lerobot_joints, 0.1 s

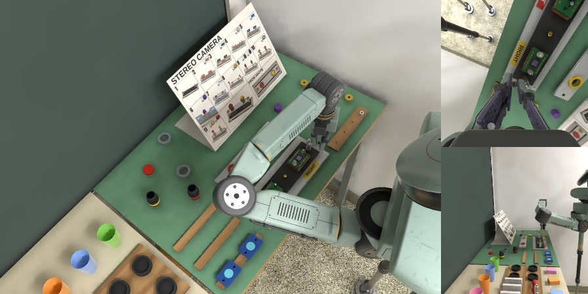R joints -19 106 67 129 63 96 -33, 439 -255 931, 0 -1 -100, 99 14 0, 11. Torso joints 589. Base. Camera 323 447 2007, 30 -45 -84, -91 -40 -11
{"j1.pos": -19.4, "j2.pos": 105.8, "j3.pos": 67.0, "j4.pos": 129.4, "j5.pos": 63.3, "j6.pos": 96.3, "j7.pos": -32.9, "grip.pos": 9, "t1.pos": 588.8, "forward.pos": 0.0, "left.pos": 0.0, "turn_left.pos": 0.0}

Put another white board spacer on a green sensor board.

{"j1.pos": -27.7, "j2.pos": 103.5, "j3.pos": 63.8, "j4.pos": 131.0, "j5.pos": 62.4, "j6.pos": 99.8, "j7.pos": -20.6, "grip.pos": 6, "t1.pos": 588.6, "forward.pos": 0.0, "left.pos": 0.0, "turn_left.pos": 0.0}
